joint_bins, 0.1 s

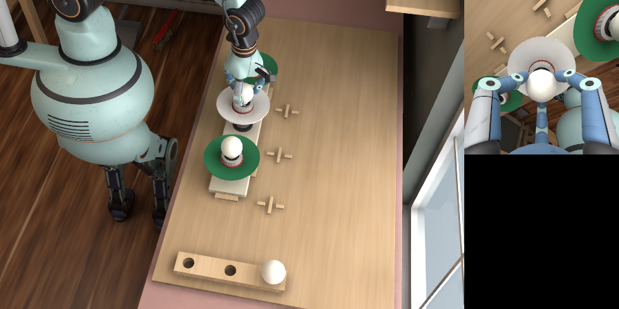R joints 98 29 118 13 34 133, -78 -432 162, 0 0 -100, -46 89 0, 48, tips 0 -32 146, 28 15 146, -28 16 146. Torso joints 283. Base. Camera -1000 -625 1187, 57 14 -81, 23 -97 -1

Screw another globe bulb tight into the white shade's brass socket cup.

128 128 128 128 128 169 58 128 127 129 130 129 130 126 129 130 128 128 128 128
